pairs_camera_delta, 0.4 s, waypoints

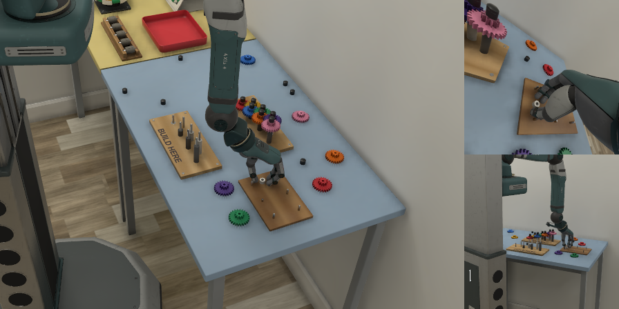R 77 61 1537, -6 74 67, 100 7 1, 20, tips 15 29 125, 24 64 125, 6 64 126. Base. Camera 1096, 6 -74 -67

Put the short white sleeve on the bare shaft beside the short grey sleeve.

position x=+0 y=+1 z=+1 rotation rx=+0.2 ry=+0.0 rz=-0.1 grip=-1 thumb thumb_x=+1 thumb_y=+3 thumb_z=-1 index index_x=+0 index_y=-3 index_z=+0 middle middle_x=+0 middle_y=-3 middle_z=+0 | base forward=+0 left=+0 turn_left=+0.0
